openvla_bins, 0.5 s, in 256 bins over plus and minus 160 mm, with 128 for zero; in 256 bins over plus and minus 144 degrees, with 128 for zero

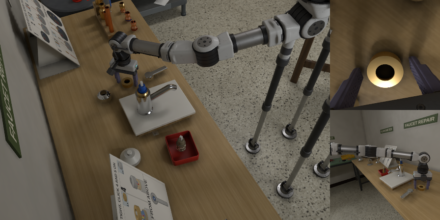R -169 -127 1466, 5 64 77, -95 -20 23, 73. Base. Camera 1068, -4 -63 -78

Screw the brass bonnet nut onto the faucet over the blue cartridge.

128 128 128 128 128 128 77 128 128 128
